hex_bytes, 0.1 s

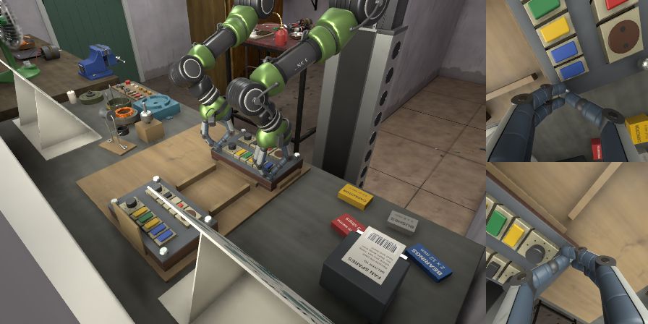R -90 493 779, -1 100 -1, -100 -1 -3, 0, tips 0 -5 140, 12 0 143, -12 13 146. L 65 493 632, -1 100 -1, 95 2 30, 0, tips 0 6 140, 12 -10 145, -12 -10 145. Base. Camera 558, -2 59 81, 100 3 0

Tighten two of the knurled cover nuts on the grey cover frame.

8017FF7DA800800800FFF80078185A80084D84080089B85A8027FF7DA800800800FFF80081A8268007E68138007F1820800800800
